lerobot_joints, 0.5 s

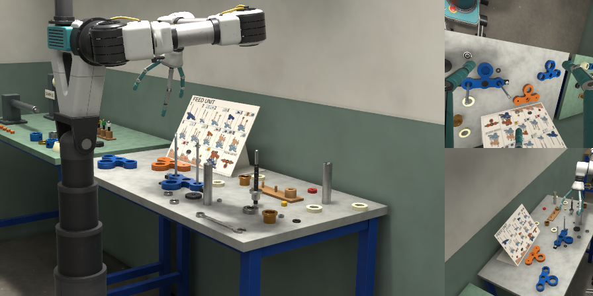R joints 98 26 -91 129 92 -62 36, 391 152 325, -2 44 -90, 37 84 40, 175, tips 0 -96 200, 83 48 200, -83 48 200. Torso joints 454. Base. Camera -831 -1868 644, 58 79 -21, 80 -59 1
{"j1.pos": 97.9, "j2.pos": 25.9, "j3.pos": -90.7, "j4.pos": 129.1, "j5.pos": 91.9, "j6.pos": -62.1, "j7.pos": 35.8, "grip.pos": 100, "thumb_x.pos": 0.0, "thumb_y.pos": -96.2, "thumb_z.pos": 199.6, "index_x.pos": 83.3, "index_y.pos": 48.0, "index_z.pos": 199.6, "middle_x.pos": -83.3, "middle_y.pos": 48.0, "middle_z.pos": 199.6, "t1.pos": 454.4, "forward.pos": 0.0, "left.pos": 0.0, "turn_left.pos": 0.0}

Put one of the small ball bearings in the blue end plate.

{"j1.pos": 110.6, "j2.pos": 21.3, "j3.pos": -95.9, "j4.pos": 128.8, "j5.pos": 104.7, "j6.pos": -72.1, "j7.pos": 27.8, "grip.pos": 100, "thumb_x.pos": 0.0, "thumb_y.pos": -96.2, "thumb_z.pos": 199.6, "index_x.pos": 83.2, "index_y.pos": 47.9, "index_z.pos": 199.6, "middle_x.pos": -83.2, "middle_y.pos": 48.0, "middle_z.pos": 199.6, "t1.pos": 454.7, "forward.pos": 0.0, "left.pos": 0.0, "turn_left.pos": 0.0}
